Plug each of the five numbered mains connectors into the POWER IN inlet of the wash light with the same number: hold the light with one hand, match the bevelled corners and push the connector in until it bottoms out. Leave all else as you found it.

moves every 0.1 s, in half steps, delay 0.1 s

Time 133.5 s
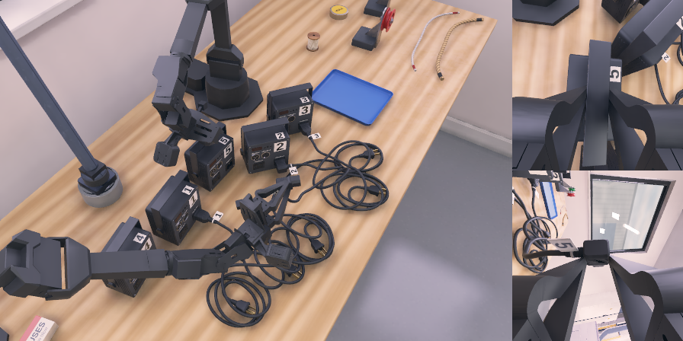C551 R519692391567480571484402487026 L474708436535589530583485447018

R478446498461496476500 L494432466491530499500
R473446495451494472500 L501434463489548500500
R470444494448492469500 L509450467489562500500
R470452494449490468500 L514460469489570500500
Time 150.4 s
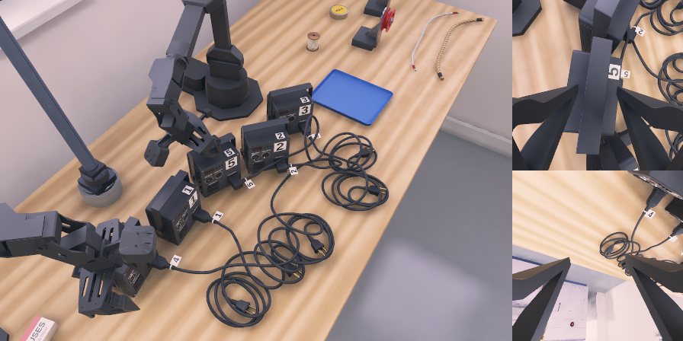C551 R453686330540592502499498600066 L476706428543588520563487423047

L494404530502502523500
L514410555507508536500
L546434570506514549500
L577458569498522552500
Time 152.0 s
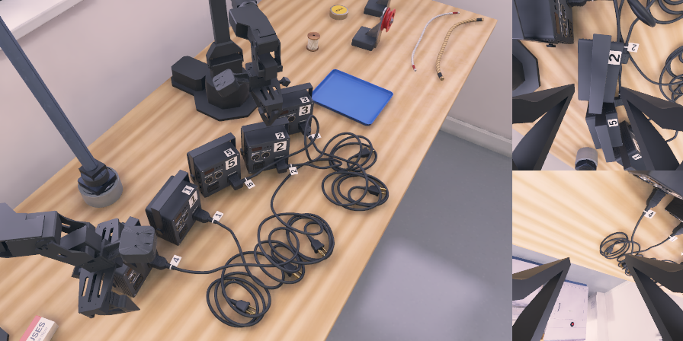C551 R453686330540592502499498600066 L506697446501600501533501406055

L503510501497502497500
L506530500499504498500
L506548500
L506556500501504497500
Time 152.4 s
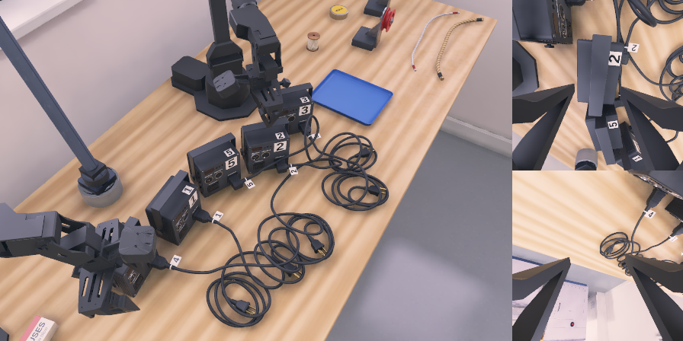C551 R453686330540592502499498600066 L506699446502600501533500405055

L504554500
L503544501
L501530502500502500500
hold
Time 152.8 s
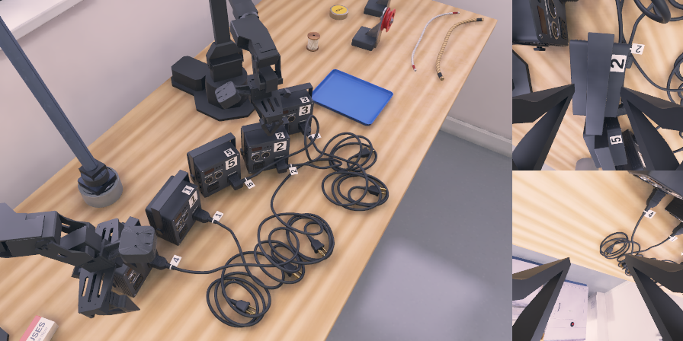C551 R453686330540592502499498600066 L507706446503600501531500405055

hold
L500504500
L500502500500500500460
L500502500500500500460
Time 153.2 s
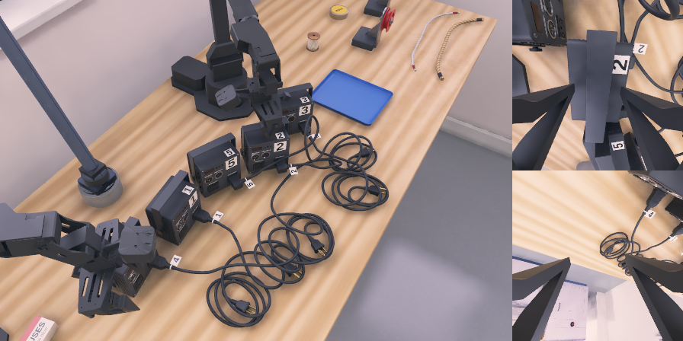C551 R453686330540592502499498600066 L507708446503600501531500405055

L500502500500500500460
L500502500500500500460
L500502500500500500467
hold
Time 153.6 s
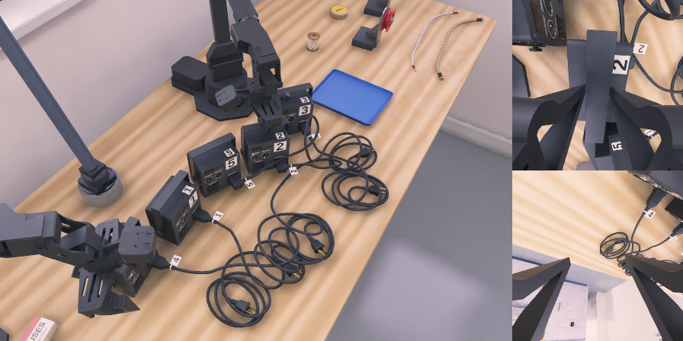C551 R453686330540592502499498600066 L507708446503600501531500405024

hold
hold
hold
hold
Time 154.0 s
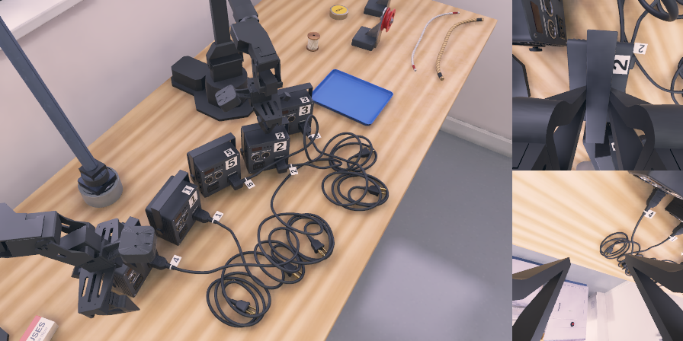C551 R453686330540592502499498600066 L507708446502600501530500405018

L504474499495490498500
L506452498490480495500
L503450503490466495500
L503452507490460495500
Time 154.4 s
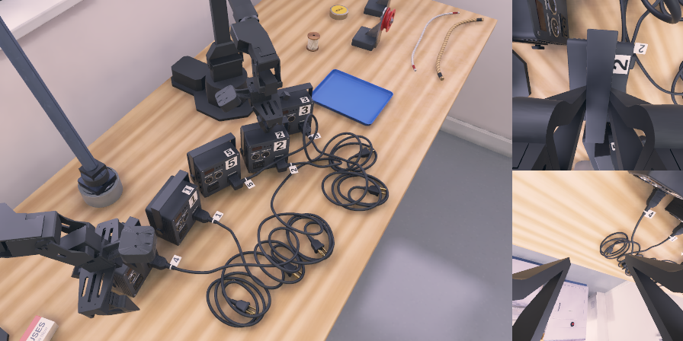C551 R453686330540592502499498600066 L507708447502600502535501406018

L501460508490456495500
L498466507490456495500
L497470508490454495500
L495474508490454495500
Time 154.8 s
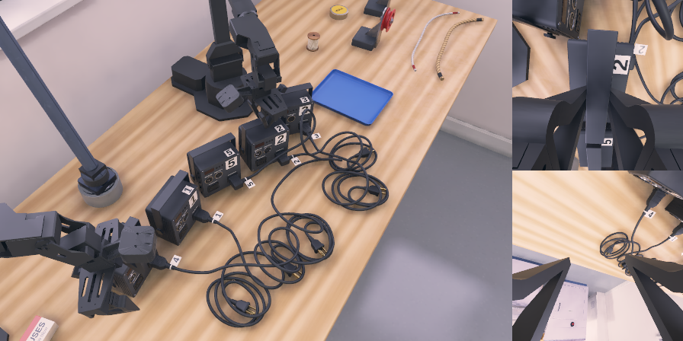C551 R453686330540592502499498600066 L506706448502600502552501414018

L494478507492454495500
L495482504492456497500
L501490502494468496500
L505500502497484499500
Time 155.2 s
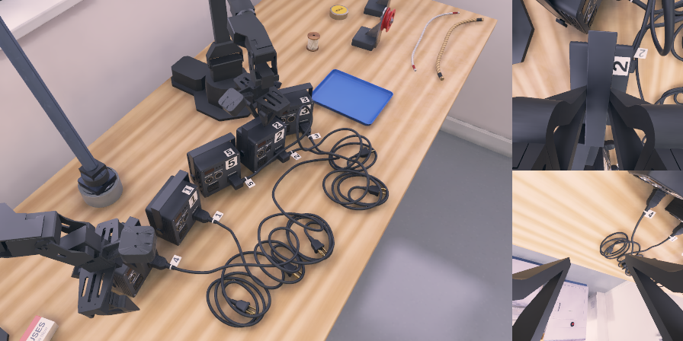C551 R453686330540592502499498600066 L505705449502600501572499430018

L509506501499506498500
L511510500500520500500
L510516498500526500500
L508520499500522500500
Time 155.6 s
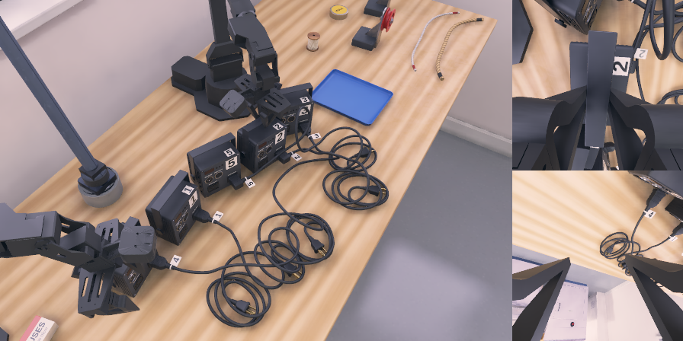C551 R453686330540592502499498600066 L505706449503600502571499429018

L506516500500514500500
hold
hold
hold
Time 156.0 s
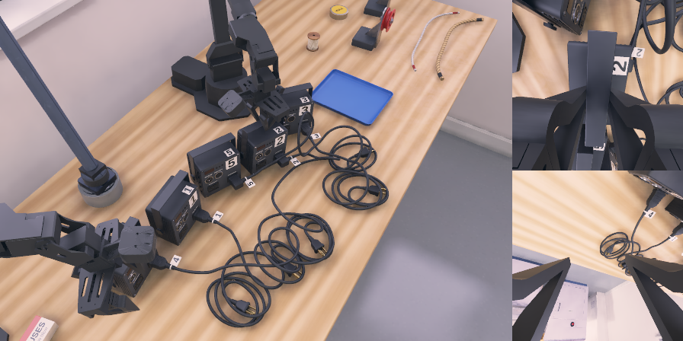C551 R453686330540592502499498600066 L506708448503600500562498422018

hold
L505508509
L505506509504498500500
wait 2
L505506509504498500532
L505502509
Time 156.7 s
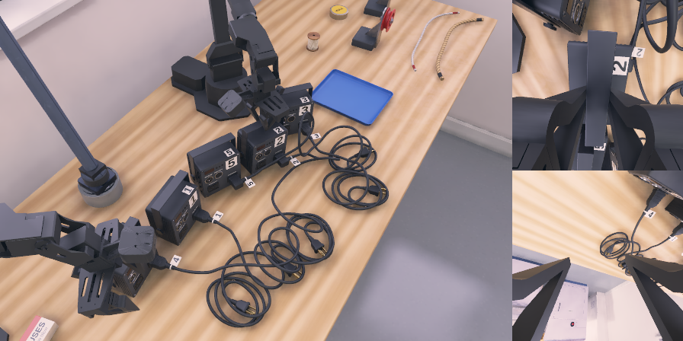C551 R452686330540592502499498600066 L506708448503600500562499421018

L505488502499498498500
L505472496492498497500
L505466492
L505464490490498495500
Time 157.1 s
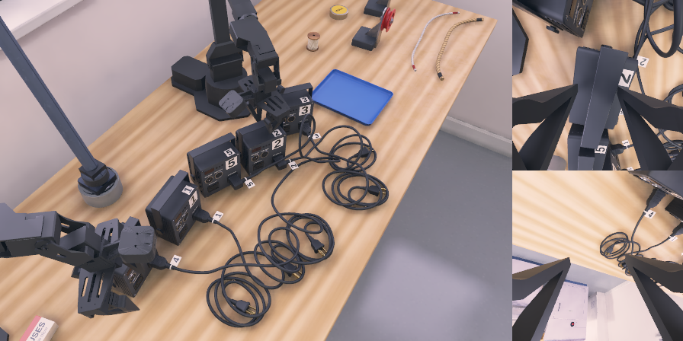C551 R452686330540592502499498600066 L506708449502600502562500422050

hold
hold
hold
hold
L507452495492498497516
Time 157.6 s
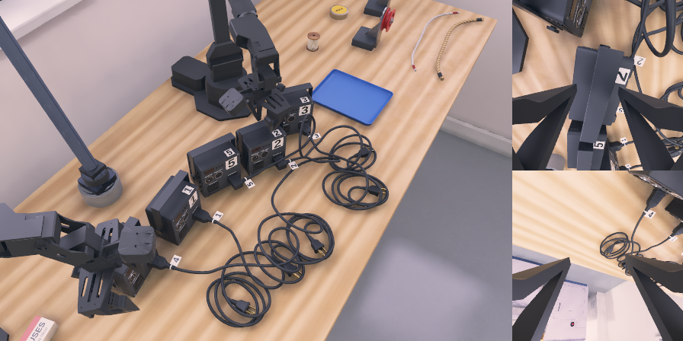C551 R452686330540591502499498600066 L506707448503600501563499422050

L511428500494498496500
L520398514495496498500
L526378529496498500500
L532362546496498500500
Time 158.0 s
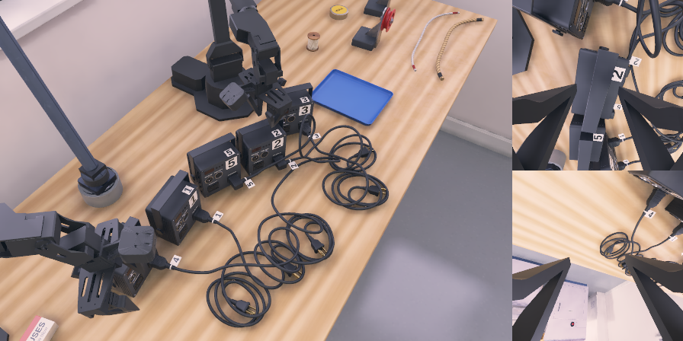C551 R452686330540591502499498600066 L507701449503600502563499423050

L536354555
L535358559
L533370560493498494500
L526390552
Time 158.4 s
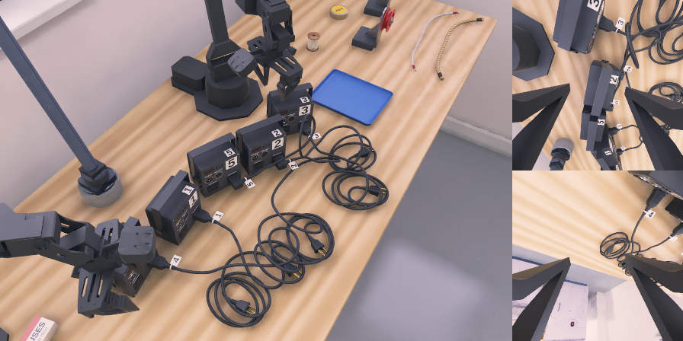C551 R452686330540591502499498600066 L512683456501600503564501423066

L519412544493498492500
L511436530
hold
hold
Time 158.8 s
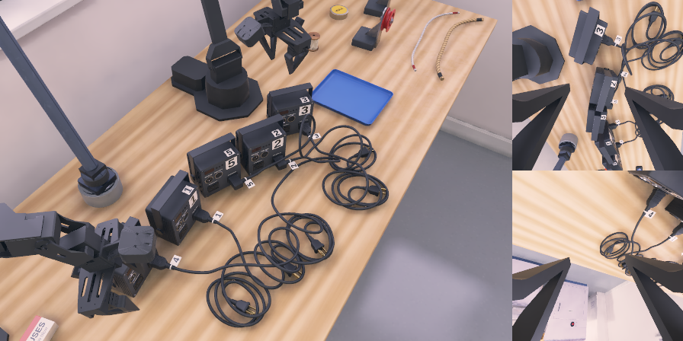C551 R452686330540591502499498600066 L516670463503600502564500423066

hold
hold
hold
hold
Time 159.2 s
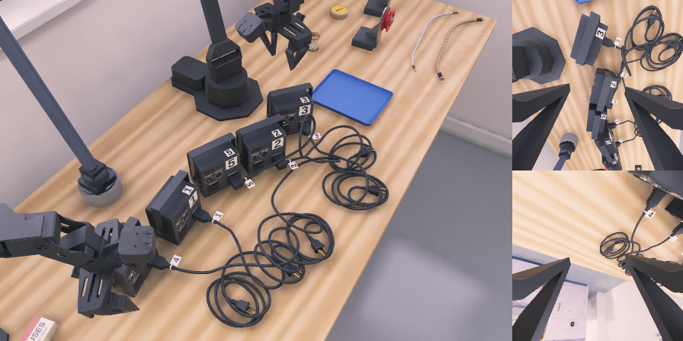C551 R452686330540591502499498600066 L516669464503600502564500423066

hold
hold
hold
hold
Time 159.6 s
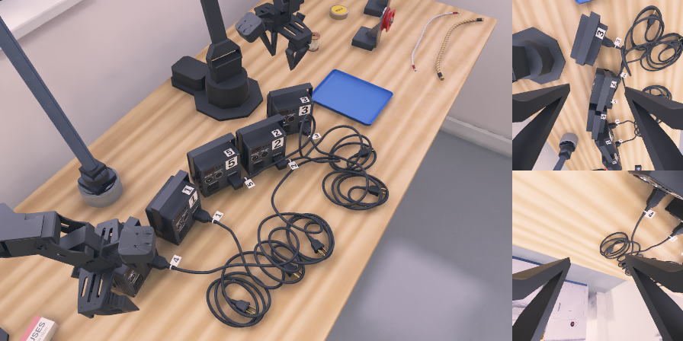C551 R452686330540591502499498600066 L516669464503600502564500423066

hold
hold
hold
hold
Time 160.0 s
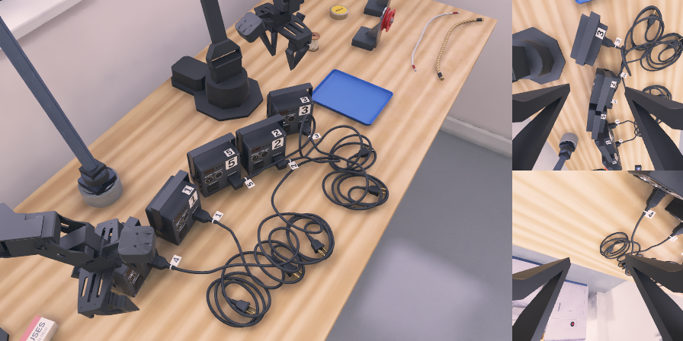C551 R452686330540591502499498600066 L516669464503600502564500423066

done
